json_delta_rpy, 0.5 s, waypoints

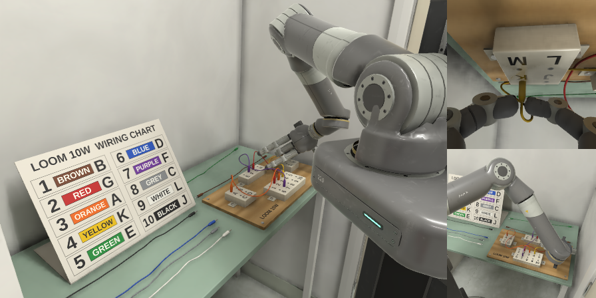R -97 -676 63, 36 -65 -68, 88 47 2, 6, tips 0 -16 157, 30 117 163, 0 14 159, -30 115 165. Base. Camera 464 377 562, -27 -88 -38, -96 29 1

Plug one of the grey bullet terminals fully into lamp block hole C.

{"arm": {"position": {"x": -4.0, "y": 35.7, "z": 85.6}, "rotation": {"roll": 9.5, "pitch": 4.2, "yaw": 10.8}, "grip": 0.09, "thumb": {"thumb_x": 0.0, "thumb_y": -3.8, "thumb_z": 0.3}, "index": {"index_x": 0.0, "index_y": 8.8, "index_z": -7.2}, "middle": {"middle_x": 0.0, "middle_y": 3.5, "middle_z": 1.3}, "ring": {"ring_x": 0.0, "ring_y": 10.1, "ring_z": -8.6}}}
